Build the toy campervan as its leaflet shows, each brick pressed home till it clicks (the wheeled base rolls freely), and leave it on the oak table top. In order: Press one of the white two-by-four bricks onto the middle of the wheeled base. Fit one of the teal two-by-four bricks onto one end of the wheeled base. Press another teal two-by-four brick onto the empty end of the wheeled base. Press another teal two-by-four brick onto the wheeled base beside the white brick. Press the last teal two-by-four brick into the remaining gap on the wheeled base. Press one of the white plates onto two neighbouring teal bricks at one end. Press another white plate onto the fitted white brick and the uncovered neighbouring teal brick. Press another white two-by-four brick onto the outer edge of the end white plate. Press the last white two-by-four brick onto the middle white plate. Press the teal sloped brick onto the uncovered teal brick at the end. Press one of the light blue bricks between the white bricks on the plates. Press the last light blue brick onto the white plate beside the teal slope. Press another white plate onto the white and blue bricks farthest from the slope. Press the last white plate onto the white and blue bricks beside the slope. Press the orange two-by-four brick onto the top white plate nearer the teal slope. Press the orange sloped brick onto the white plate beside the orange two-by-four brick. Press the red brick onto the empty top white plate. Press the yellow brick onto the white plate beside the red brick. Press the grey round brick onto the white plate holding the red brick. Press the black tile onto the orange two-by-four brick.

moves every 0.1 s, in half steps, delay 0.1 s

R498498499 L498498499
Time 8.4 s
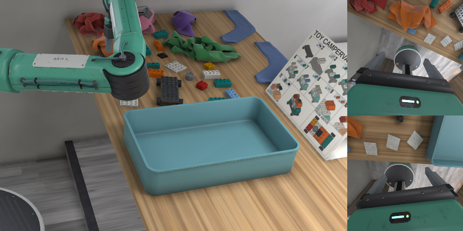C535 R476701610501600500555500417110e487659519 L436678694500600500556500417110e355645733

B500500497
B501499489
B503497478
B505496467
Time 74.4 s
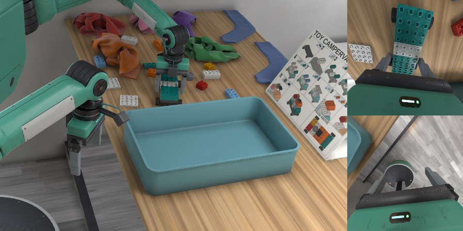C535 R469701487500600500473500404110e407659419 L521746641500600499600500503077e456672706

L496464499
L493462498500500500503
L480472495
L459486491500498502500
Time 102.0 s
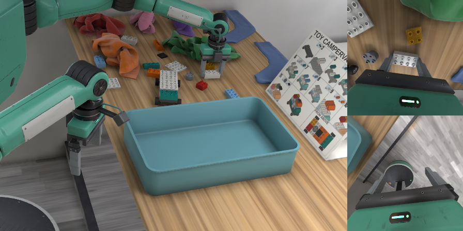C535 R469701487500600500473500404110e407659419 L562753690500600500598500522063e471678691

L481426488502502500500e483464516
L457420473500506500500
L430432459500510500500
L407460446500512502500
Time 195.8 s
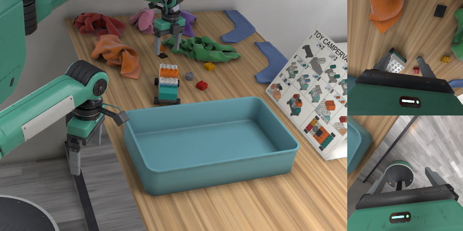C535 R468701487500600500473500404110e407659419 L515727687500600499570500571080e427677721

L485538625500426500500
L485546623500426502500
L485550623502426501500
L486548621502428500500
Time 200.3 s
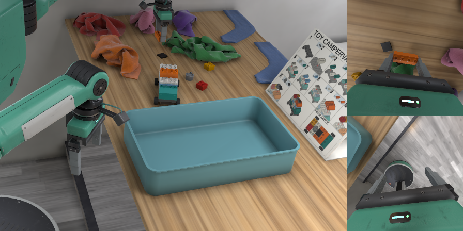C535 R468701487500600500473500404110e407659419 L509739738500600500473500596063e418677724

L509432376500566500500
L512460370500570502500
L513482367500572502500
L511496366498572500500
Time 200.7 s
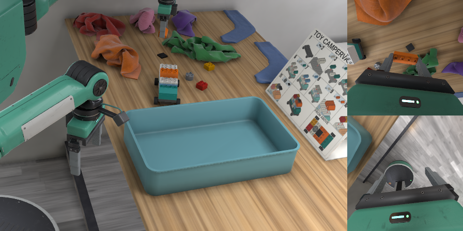C535 R468701487500600500473500404110e407659419 L512725714500600501517499599063e420677724

L511498366498572500500
L511498368498570500500
L511498368500570500500
Re502502501 L510498370498570499500e565492472
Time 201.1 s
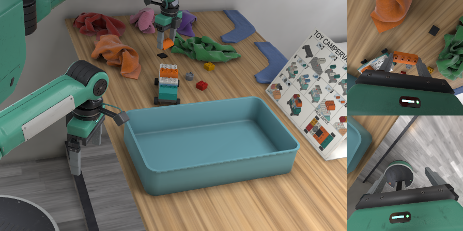C535 R469701487500600500473500404110e407659419 L515725686500600501564500577063e429677720

L510498370498570499500e570488467
L510494372500568498500
L509498374500566500500
L509498393500556500500
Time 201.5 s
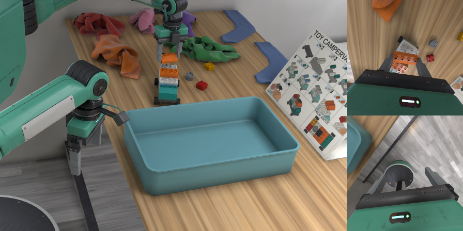C535 R469701487500600500473500404110e407659419 L518725656500600501595500530063e447675712

L507500418498544500500
L501504452498526500500
L499506478500512500500
L498504492
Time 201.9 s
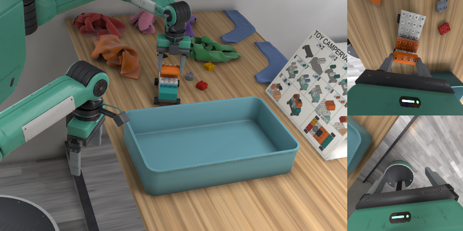C535 R469701487500600500473500404110e407659419 L520725642500600500600500504063e454675707

hold
hold
L498498500
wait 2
L496498501
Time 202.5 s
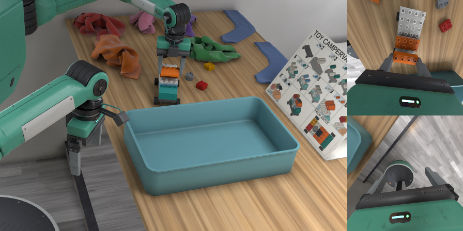C535 R469701487500600500473500404110e407659419 L520726641500600501600500503063e455675706

hold
hold
L498498500
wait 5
L498508500500502500500
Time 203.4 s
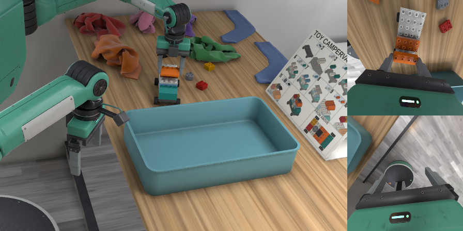C535 R469701487500600500473500404110e407659419 L520726641500600501600500503063e455675707

L499518502
L499522502
L499518502
L499512502
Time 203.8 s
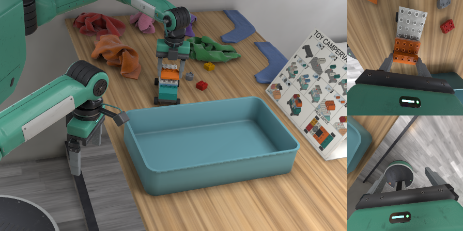C535 R469701487500600500473500404110e407659419 L520730642500600500600500502063e454676707

L499506502
L497504503
L497504503
L497502503
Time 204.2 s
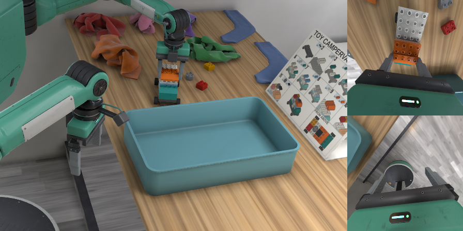C535 R469701487500600500473500404110e407659419 L520732642500600501600500502063e454677707

L494500501
L492500500
L494502499
L496510501
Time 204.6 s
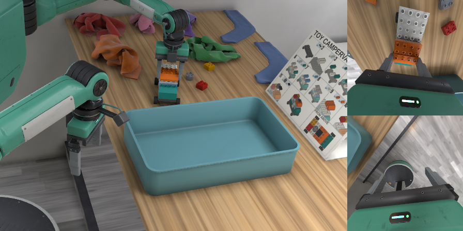C535 R469701487500600500473500404110e407659419 L519732643500600501600500502063e453677708

L498518500
L498524500
L498530500
L499526502
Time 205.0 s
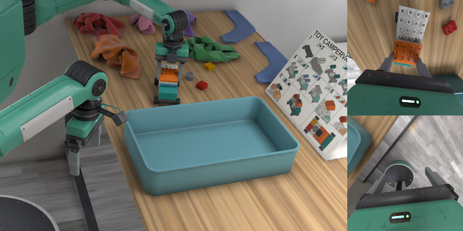C535 R468701487501600500473500404110e407659419 L519733643500600501600500502063e454677708

hold
hold
hold
hold
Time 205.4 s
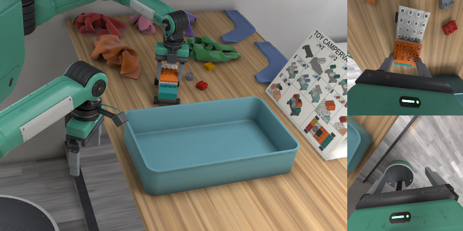C535 R468701487501600500473500404110e407659419 L519733643500600501600500502063e454677707

hold
L499512502e500496502
L499502502500500500514e498494500
L499498502e498498499
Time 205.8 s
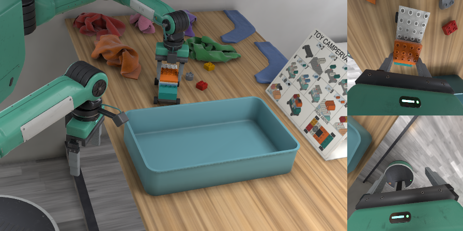C535 R468701487500600500473500404110e407659419 L519733643500600501600500502063e454677707

Le500496498
hold
hold
hold
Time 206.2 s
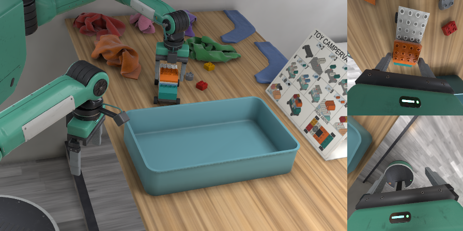C535 R469701487500600500473500404110e407659419 L519733643500600501600500502077e454676708

hold
L498488500
L498476499
L498462500
L503460503500504500471
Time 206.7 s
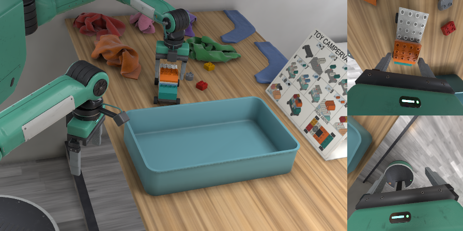C535 R469701487500600500473500404110e407659419 L519731643500600501600500502077e453675708

L520472516500514500500
L538488530500526500500
L563498548500540498500
L583502564500552498500
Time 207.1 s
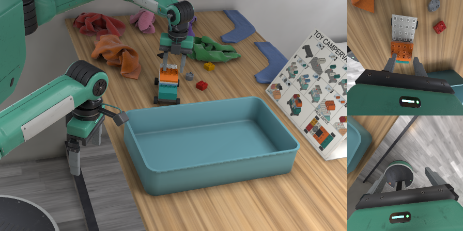C535 R468701487500600500473500404110e407659419 L525726648500600500599500488048e455675707

L594514574500560500500
L596530573500562500500
L583552564500554498500
L563568548501540498500
